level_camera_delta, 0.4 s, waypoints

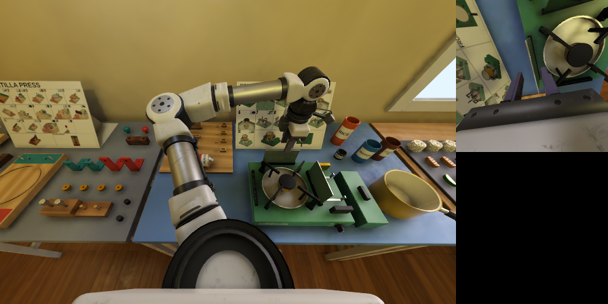R 210 406 376, 1 100 0, -1 0 -100, 36. Base. Head 0 50. Camera 567, 0 77 64, 100 0 0

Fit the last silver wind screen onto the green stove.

R380485578500500501500 B500500500
